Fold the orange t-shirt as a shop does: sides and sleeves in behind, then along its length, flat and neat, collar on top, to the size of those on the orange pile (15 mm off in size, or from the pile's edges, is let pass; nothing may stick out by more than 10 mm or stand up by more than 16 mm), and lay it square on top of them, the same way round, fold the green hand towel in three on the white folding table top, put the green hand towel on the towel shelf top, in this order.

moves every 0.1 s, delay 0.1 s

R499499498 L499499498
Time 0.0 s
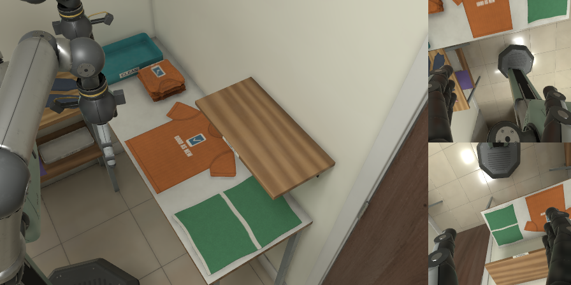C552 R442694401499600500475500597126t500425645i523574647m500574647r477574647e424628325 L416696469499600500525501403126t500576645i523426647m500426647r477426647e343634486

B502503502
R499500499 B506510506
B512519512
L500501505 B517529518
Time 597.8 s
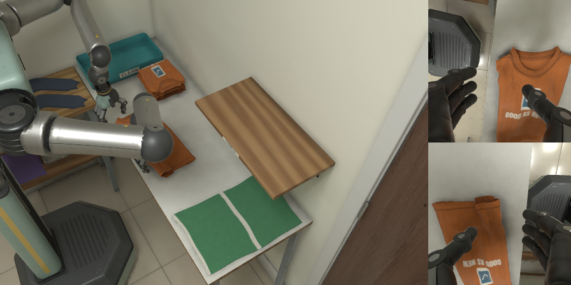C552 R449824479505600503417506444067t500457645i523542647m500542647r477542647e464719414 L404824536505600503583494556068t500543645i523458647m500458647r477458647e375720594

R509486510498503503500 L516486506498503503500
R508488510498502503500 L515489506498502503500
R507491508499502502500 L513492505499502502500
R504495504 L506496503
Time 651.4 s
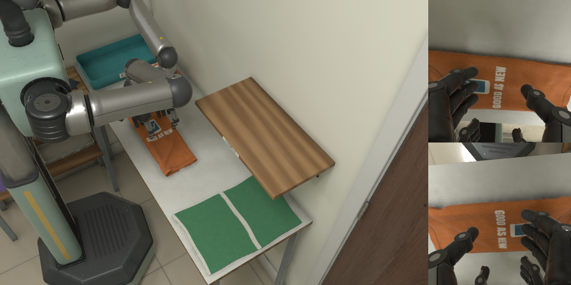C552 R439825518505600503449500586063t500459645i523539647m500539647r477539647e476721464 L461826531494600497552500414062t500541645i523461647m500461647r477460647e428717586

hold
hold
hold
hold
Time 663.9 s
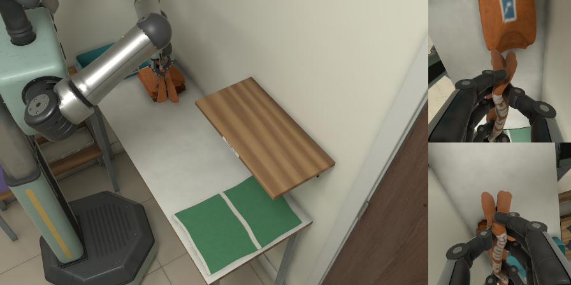C552 R456780555498600505404500471005t500491645i523501645m500513648r477505647e463680480 L449780579502600494596500529005t500511645i523501646m500489647r477496646e386687619

R503499503501495499500 L498499502500495500500
L499499500
R500499498500500500500
hold
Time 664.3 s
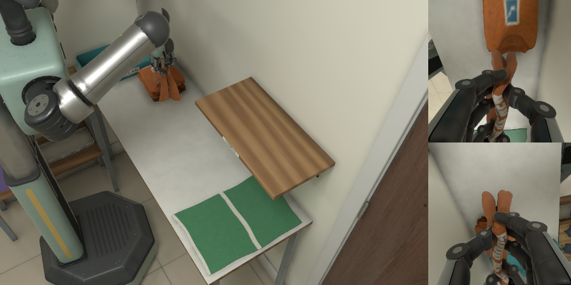C552 R457780557498600506407500464005t500491645i523501645m500513648r477505647e462680481 L448780580503600494593500536005t500511645i523501646m500489647r477496646e385686619

R499499498
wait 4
R500499497 L500499498 B500500501
R501499496 L501499497500501500500 B500500502
R501499496500501500500 L501499497 B500500503
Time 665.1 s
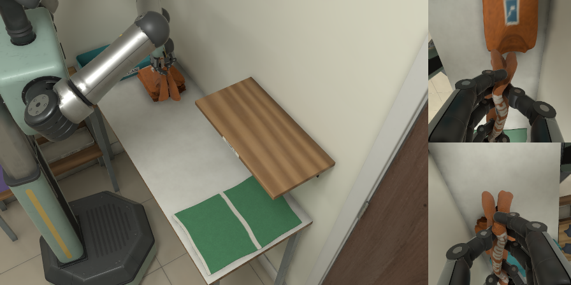C552 R457780556498600505407500464005t500491645i523501645m500513648r477505647e462680481 L448780580503600494593500536005t500511645i523501646m500489647r477496646e385686619

R501499495 L502499496 B501500504
R501499494500501500500 L502499495500501500500 B501500506
R502499493500501500500 L503499494 B501500507
R503499493500502500500 L504499494500501500500 B501500508
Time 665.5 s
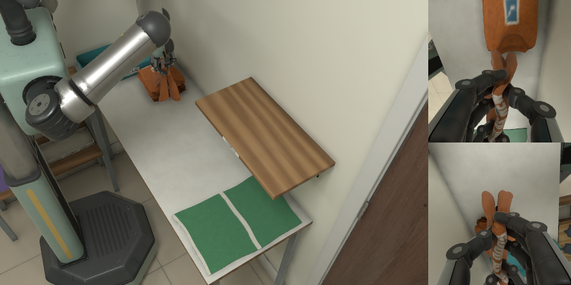C552 R457780556498600505407500464005t500491645i523501645m500513648r477505647e463680481 L448780580502600494593500536005t500511645i523501646m500489647r477496646e385686618

R503499492 L504499493500502500500 B501500509
R504499491500502500500 L505499492500502500500 B501500509
R504499490500502500500 L506499492501502500500 B501500510
R504499490500502500500 L507499491501502500500 B501500512
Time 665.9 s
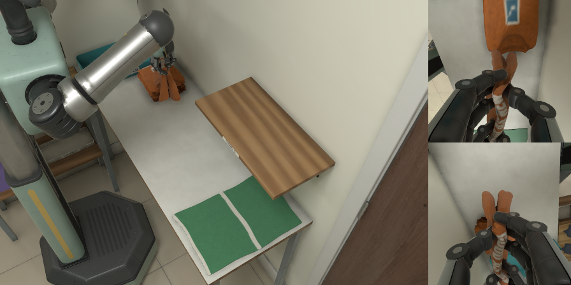C552 R458780556498600505406500465005t500491645i523501645m500513648r477505647e465679482 L448780580502600494593500536005t500511645i523501646m500489647r477496646e385686618

R505499489501503500500 L507499491500503500500 B502500513
R505499488500503500500 L507498490500503500500 B502500514
R506499488500503500500 L508499489500503500500 B502500515
R506499487500503500500 L508499489500503499500 B502499516
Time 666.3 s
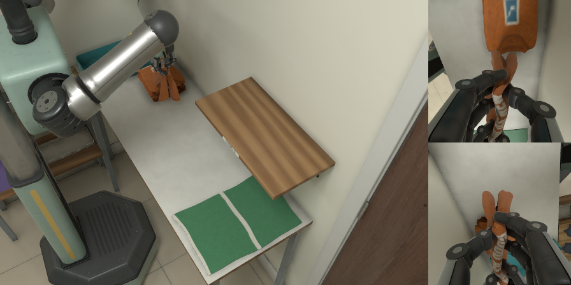C552 R458780556498600505406500465005t500491645i523501645m500513648r477505647e468679482 L448780580502600494593500535005t500511645i523501646m500489647r477496646e385685617

R506499487500503500500 L509499488500503499500 B502499516
R506499485500504500500 L510499487500503500500 B502500517
R507499485500504500500 L510499487500503500500e516496491 B502500518
R508499485500504500500 L510499487500504500500 B502500519
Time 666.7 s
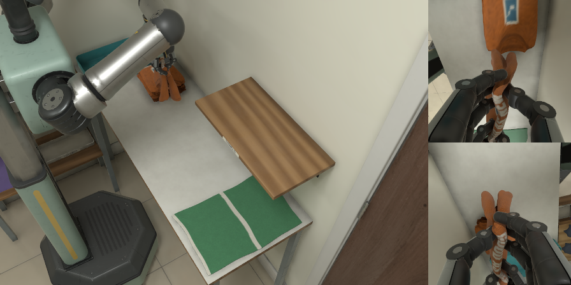C552 R458780556498600505406500465005t500491645i523501645m500513648r477505647e472679483 L449780580502600494593500536005t500511645i523501646m500489647r477496646e384685616

R508499484500504499500 L511498486500504500500 B502500520
R507499483500504499500 L511499485500504500500 B503500521
R508499484500504500500 L511499485500504500500 B503500521
R509499483500504500500 L513499485500504500500 B503500521
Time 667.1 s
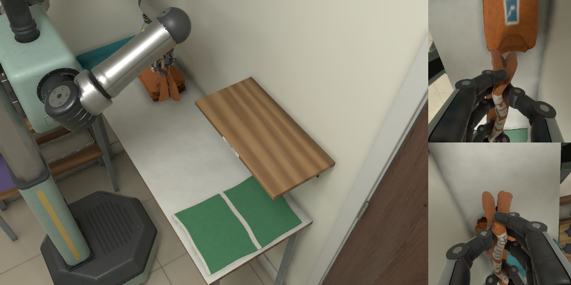C552 R457780556498600505406500465005t500491645i523501645m500513648r477505647e477679485 L448780580502600494593500536005t500511645i523501646m500489647r477496646e384683614

R509500482500504500500 L513499485500504499500 B502500521
R509499482500505500500 L512499484500504499500 B503500523
R508499482500505500500 L512499483500505500500 B503500524
R509499482500504500500 L513499483500505500500 B503500524
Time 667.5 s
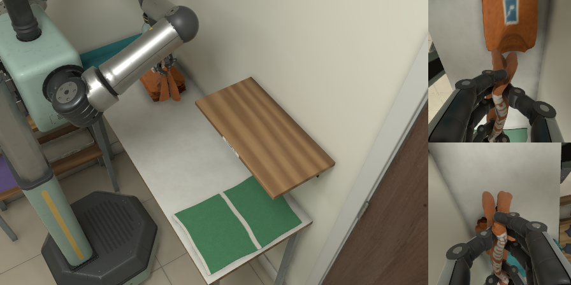C552 R458780556498600505406500465005t500491645i523501645m500513648r477505647e482679486 L449780580502600494593500536005t500511645i523501646m500489647r477496646e382683613

R510499481500504500500 L514499483500504500500 B503500524
R510499480500505500500 L514499483500504500500 B503500524
R510499481500505500500 L514499483500505500500 B503499524
R510499481500505500500e508498484 L514499482500505499500 B503499525
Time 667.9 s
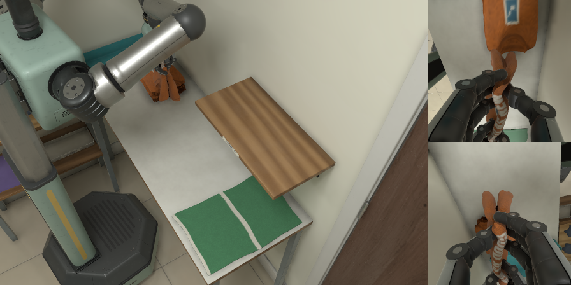C552 R457780556498600505407500464005t500491645i523501645m500513648r477505647e487679489 L448780580502600494593500536005t500511645i523501646m500489647r477496646e382683610

R509499481500505500500 L514499482500505499500 B503500525
R509500481500505500500 L513499483500505500500 B503500525
R509500481500505500500 L513499484500505500500e519497487 B503500525
R509499481500505500500 L514499483500505500500 B503500525
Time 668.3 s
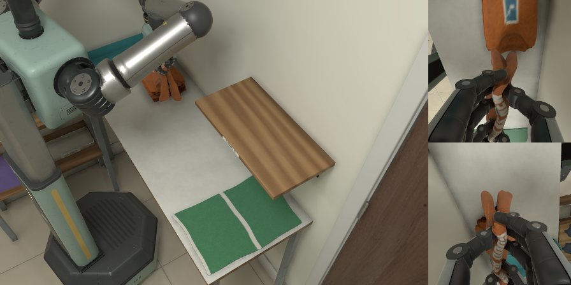C552 R458780556498600506406500465005t500491645i523501645m500513648r477505647e491678491 L449780580502600494593500536005t500511645i523501646m500489647r477496646e381683608

R510499481500505500500 L513499483501505500500 B503500524
R509499481500505500500 L513499483500505499500 B503500525
R509499481500505500500 L513499483500504499500 B503500525
R509499482500505500500 L513499484500504500500 B503500524
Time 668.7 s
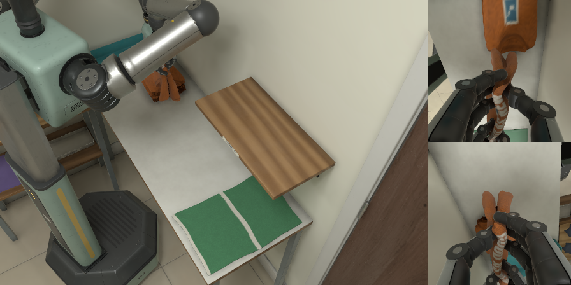C552 R458780556498600506406500465005t500491645i523501645m500513648r477505647e496679494 L449780580502600494594500535005t500511645i523501646m500489647r477496646e380682605

R509499482500505500500 L513499484500505500500 B503500524
R509499482500504500500 L513499484500505500500 B503500524
R508500482499504500500e506499486 L513499484500504500500 B503500524
R508500483499505500500 L512499484500504500500 B503500523
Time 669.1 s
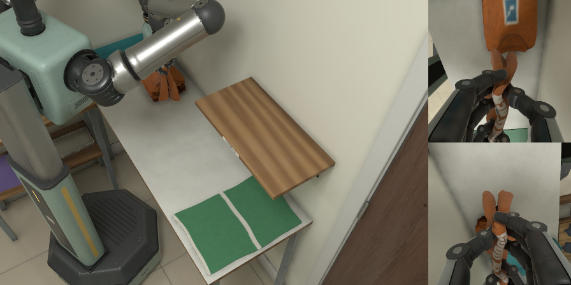C552 R458780556498600506406500465005t500491645i523501645m500513648r477505647e500679496 L449780580502600494593500535005t500511645i523501646m500489647r477496646e379682602

R508499483500505500500 L511499485500505499500 B503499523
R508499483500504500500 L511499485500505499500 B503499522
R508499484500504500500 L512499485500504500500 B502500521
R508499484500504499500 L511499485500504500500 B502500521
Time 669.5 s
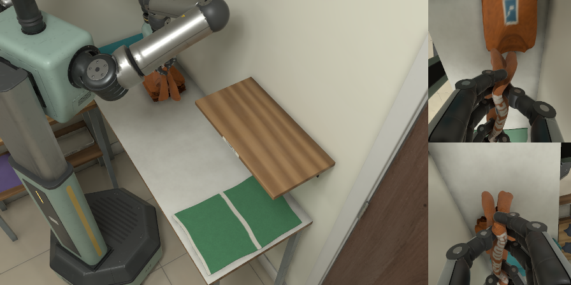C552 R458780556497600505406500465005t500491645i523501645m500513648r477505647e504680499 L449780580502600494594500535005t500511645i523501646m500489647r477496646e378683599

R507499485500504499500 L510499487500504499500 B502500521
R505499485500504500500 L509499488500504499500 B503500520
R506500486500504500500 L509499488500503500500 B503500519
R507500487500504500500 L510499488500503500500 B502500518
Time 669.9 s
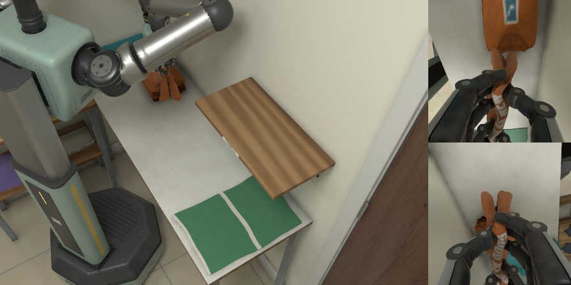C552 R458780556498600506406500465005t500491645i523501645m500513648r477505647e506681502 L448780580502600494594500535005t500511645i523501646m500489647r477497646e377683597

R506499487500503500500 L509499488500503500500 B502500517
R505498487500503500500 L508499488500503500500 B502500517
R505499488500503500500 L507499489500503499500 B502500516
R504499489500503500500e502499490 L507499490500503499500 B502500515
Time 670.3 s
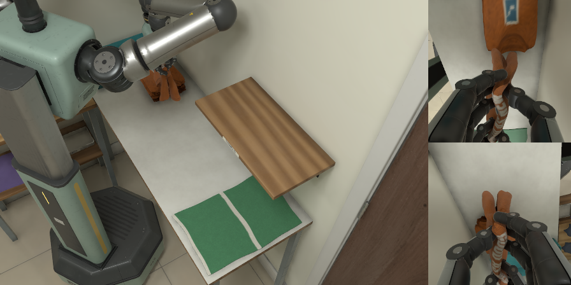C552 R458780556498600506406500465005t500491645i523501645m500513648r477505647e509682504 L449780580502600494593500536005t500511645i523501646m500489647r477497646e377683594

R504499490500503500500 L507499491500503500500 B502500514
R504499490499503500500 L506499492500503500500 B501500513
R504499490 L505499492 B501500512
R503499491500502499500 L505498492500502500500 B501500511
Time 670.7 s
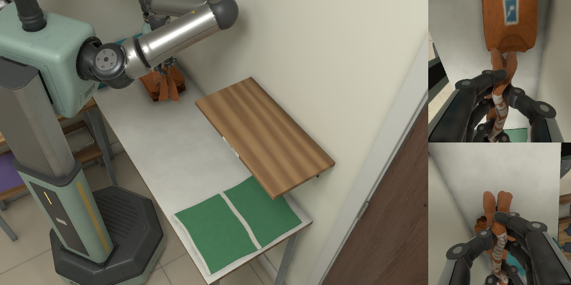C552 R458780556497600505406499465005t500491645i523501645m500513648r477505647e510682505 L449780580502600494593500536005t500511645i523501646m500489647r477497646e376684592

R502499492 L504499493500502500500 B502500510
R502499493500502500500 L503499494 B501500509
R502500494 L503499495500501499500 B501500508
R502500494500501500500 L503499495 B501500507
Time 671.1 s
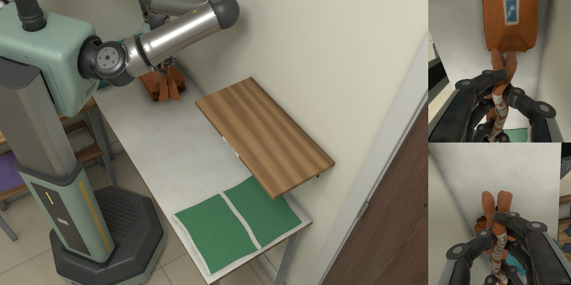C552 R458780556498600506407500465005t500491645i523501645m500513648r477505647e511683507 L448780580502600494593500536005t500511645i523501646m500489647r477497646e376684591

R501499495500501500500 L502499495500501500500 B501499505
R500499496 L501499497500501500500 B500499504
R500499496500501500500 L500499497 B500500504
L499499498
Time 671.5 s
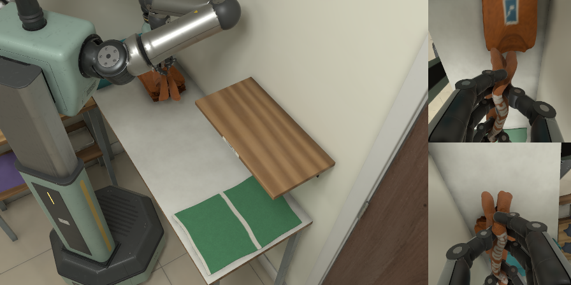C552 R458780556497600505407500464005t500491645i523501645m500513648r477505647e512683507 L449780580502600494593500536005t500511645i523501646m500489647r477497646e376684590

L498499499
R499499499 L499499500500500500500
hold
hold
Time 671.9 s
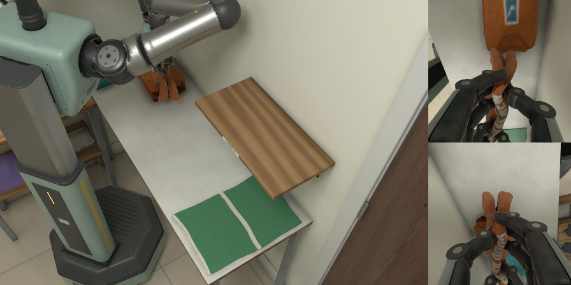C552 R457780556498600505406500465005t500491645i523501645m500513648r477505647e512684507 L448780580502600494593500536005t500511645i523501646m500489647r477497646e375684590

hold
hold
hold
hold
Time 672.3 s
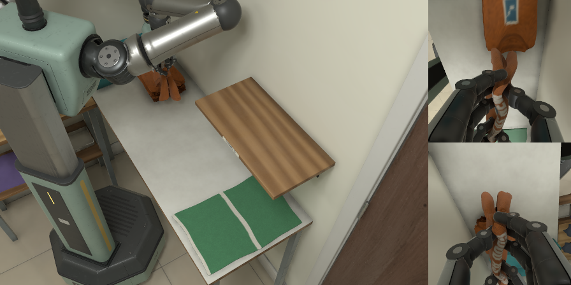C552 R458780556497600505406500465005t500491645i523501645m500513648r477505647e512684507 L449780580502600494593500536005t500511645i523501646m500489647r477497646e376684590

L499499499
hold
hold
hold
